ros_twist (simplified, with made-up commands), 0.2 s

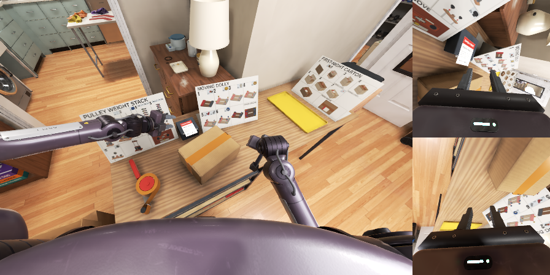R 469 -232 208, 54 -11 -84, 42 90 15, 40. L 598 176 234, 64 -51 -57, 45 -35 82, 40. Base. Head 0 54. Camera 128 0 749, 58 0 -81, 0 -100 0

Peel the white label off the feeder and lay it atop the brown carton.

right_twist: {linear: {x: 0.000, y: 0.000, z: 0.000}, angular: {x: 0.00, y: 0.00, z: 0.00}}
right_gripper: {position: 0.040}
left_twist: {linear: {x: 0.000, y: 0.000, z: 0.000}, angular: {x: 0.00, y: 0.00, z: 0.00}}
left_gripper: {position: 0.040}
cmd_vel: {linear: {x: 0.001, y: -0.006}, angular: {z: -0.18}}
head: {pan: 0.00, tilt: 0.00}
